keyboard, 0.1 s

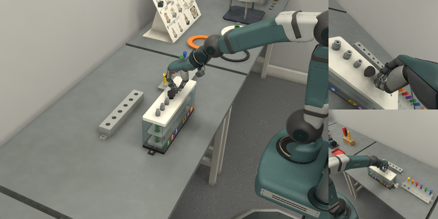R 59 766 1120, -5 100 7, -89 -8 46, 11, tips 15 33 124, 24 58 125, 6 59 124. Base. Camera 938, 1 62 79, 100 -2 0

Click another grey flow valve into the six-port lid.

> d1 r8 w7 e1 z16 thumb 0 2 0 index -1 -1 0
